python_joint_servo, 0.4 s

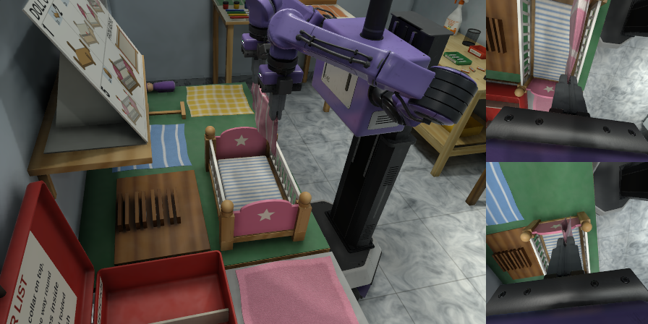R joints 122 19 87 98 -21 -115 31, 400 6 305, 0 0 -100, -100 7 0, 3. L joints 142 52 63 114 86 114 -76, 414 200 305, 0 0 -100, -100 7 0, 3. Torso joints 674. Base. Camera 734 933 793, -24 -73 -63, -96 27 5
right.servo_j([2.131, 0.339, 1.521, 1.714, -0.369, -2.005, 0.540])
right.gripper.move(0.003)
left.servo_j([2.480, 0.913, 1.101, 1.988, 1.502, 1.988, -1.333])
left.gripper.move(0.003)
torso.move(0.674)
base.move(0.000, 0.000, 0.000)

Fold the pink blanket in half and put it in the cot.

right.servo_j([2.120, 0.174, 1.525, 1.603, -0.394, -1.962, 0.563])
right.gripper.move(0.000)
left.servo_j([2.561, 1.067, 1.002, 2.036, 1.404, 2.063, -1.472])
left.gripper.move(0.005)
